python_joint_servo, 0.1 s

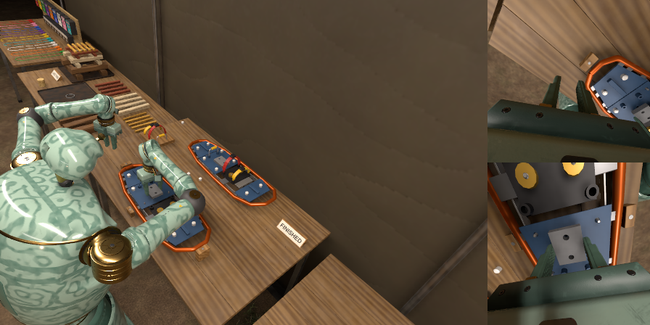R joints 98 0 -81 88 -139 123 143, 459 72 881, -1 -1 -100, -99 13 1, 51. L joints 110 74 -81 115 143 -129 -72, 453 370 953, 0 1 -100, 34 -94 -1, 29. Torso joints 204. Base. Camera -77 -744 1829, 64 45 -62, 65 -75 12
right.servo_j([1.709, -0.007, -1.414, 1.544, -2.430, 2.147, 2.492])
right.gripper.move(0.051)
left.servo_j([1.914, 1.289, -1.407, 2.001, 2.503, -2.249, -1.265])
left.gripper.move(0.029)
torso.move(0.204)
base.move(0.000, 0.000, 0.000)

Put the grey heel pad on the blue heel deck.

right.servo_j([1.692, -0.004, -1.422, 1.548, -2.439, 2.133, 2.500])
right.gripper.move(0.041)
